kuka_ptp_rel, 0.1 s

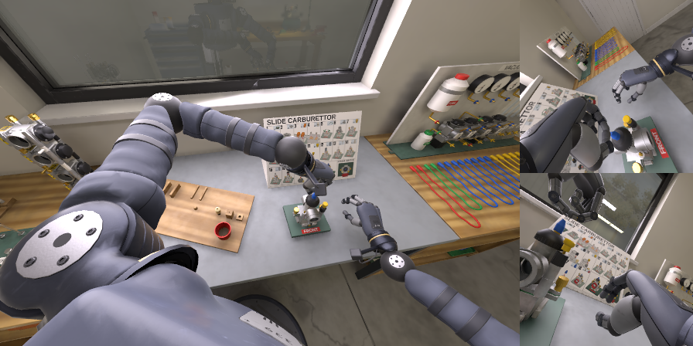R joints 46 43 -85 99 -61 -24 129, 566 -48 73, 50 51 -70, 63 34 70, 23, tips 15 28 124, 24 66 125, 6 66 126, -10 40 66, -21 39 60. L joints 89 44 -99 121 52 -55 55, 490 66 180, 4 -3 -100, -81 58 -5, 0, tips 17 -39 106, 19 -50 107, 6 -45 63, -10 -43 56, -22 -42 51. Torso joints 722. Base. Head 32 48. Camera 117 42 632, 56 36 -74, 54 -84 0

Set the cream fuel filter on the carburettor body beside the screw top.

; hold
